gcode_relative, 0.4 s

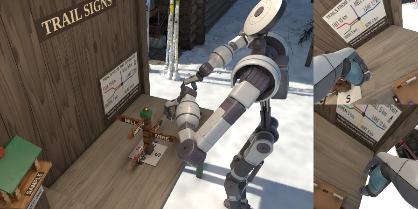R 532 -278 154, 1 0 -100, 100 0 1, 52, tips 21 22 154, 30 94 155, 6 94 154. L 520 76 170, 0 0 -100, -100 -1 0, 0, tips 21 -48 153, 29 -69 154, 6 -68 154. Base. Camera -111 1559 1347, 38 -74 -56, -90 -43 -3

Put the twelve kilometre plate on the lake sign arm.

T1 G91 G1 X0.0 Y0.0 Z0.0 A0.0 B0.0 C0.0 S51.8
T2 G91 G1 X46.1 Y73.9 Z32.9 A0.0 B0.0 C0.0 S0.5
